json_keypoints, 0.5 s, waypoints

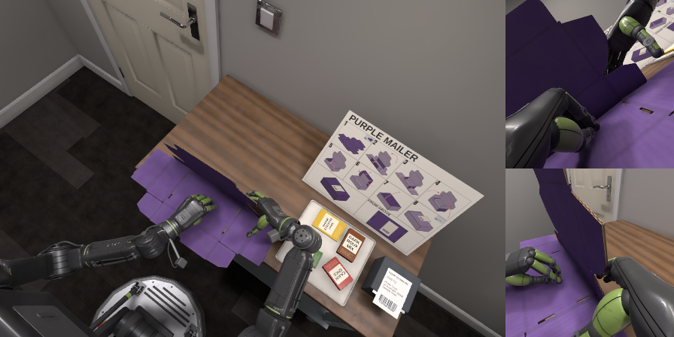R 560 -130 908, -37 53 -76, 72 69 12, 96, tips 15 -12 123, 22 108 123, 4 107 125, -13 107 122, -28 104 102. L 526 -14 862, 69 -14 -71, -69 16 -71, 0, tips 13 -49 122, 22 -53 126, 3 -51 126, -12 -47 122, -28 -49 109. Base. Camera 326 -238 1810, 38 19 -91, 57 -82 7
{"right": {"points": [604.7, -193.3, 1000.2, 518.5, -170.2, 901.2, 601.5, -90.4, 915.6], "thumb": [15.1, -12.3, 122.7], "index": [22.4, 107.8, 123.4], "middle": [3.8, 106.8, 125.3], "ring": [-12.9, 106.6, 121.9], "little": [-27.9, 104.3, 102.0]}, "left": {"points": [442.6, 3.3, 947.2, 518.9, -12.4, 855.4, 532.6, -15.6, 869.5], "thumb": [13.4, -48.9, 121.8], "index": [21.7, -53.0, 126.5], "middle": [3.3, -51.1, 126.4], "ring": [-12.5, -46.9, 121.8], "little": [-27.9, -48.9, 109.4]}, "base": [0.0, 0.0, 0.000]}

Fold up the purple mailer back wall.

{"right": {"points": [590.9, -169.3, 1005.0, 534.9, -191.9, 886.2, 574.9, -84.4, 903.5], "thumb": [15.1, -12.6, 123.4], "index": [21.6, 104.6, 124.8], "middle": [3.8, 106.9, 125.4], "ring": [-12.5, 107.4, 121.9], "little": [-28.6, 105.0, 101.4]}, "left": {"points": [443.3, 3.1, 940.4, 518.1, -12.6, 847.4, 532.1, -15.8, 861.3], "thumb": [15.7, -48.4, 122.2], "index": [21.0, -46.5, 124.5], "middle": [3.7, -47.0, 124.8], "ring": [-12.5, -46.8, 121.8], "little": [-27.8, -48.8, 109.4]}}
